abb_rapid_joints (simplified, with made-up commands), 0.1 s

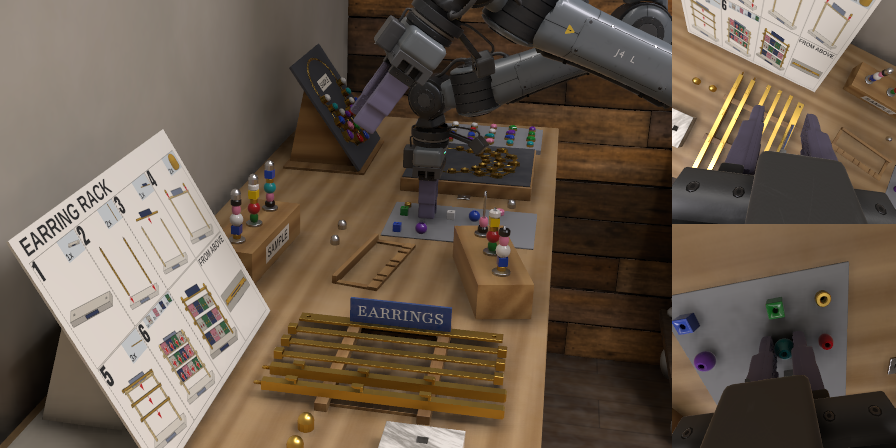R joints -10 -7 -5 86 28 -74 -17, 344 -208 18, 0 0 -100, -12 -99 0, 20. L joints -14 0 4 134 13 -85 -8, 431 302 327, 57 8 -82, 14 -99 0, 40. Torso joints 700. Base. Camera 364 1515 655, 8 -93 -36, -100 -9 1
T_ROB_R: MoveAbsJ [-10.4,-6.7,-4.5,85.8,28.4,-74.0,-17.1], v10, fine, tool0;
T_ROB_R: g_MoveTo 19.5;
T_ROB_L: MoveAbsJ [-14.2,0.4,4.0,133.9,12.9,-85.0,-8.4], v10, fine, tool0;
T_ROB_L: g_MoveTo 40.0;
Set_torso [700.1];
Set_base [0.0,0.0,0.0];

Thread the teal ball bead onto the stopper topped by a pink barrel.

T_ROB_R: MoveAbsJ [-11.0,-5.6,-6.0,88.4,29.6,-76.2,-17.0], v150, fine, tool0;
T_ROB_R: g_MoveTo 14.1;
T_ROB_L: MoveAbsJ [-14.2,0.4,3.9,133.9,12.9,-84.9,-8.3], v10, fine, tool0;
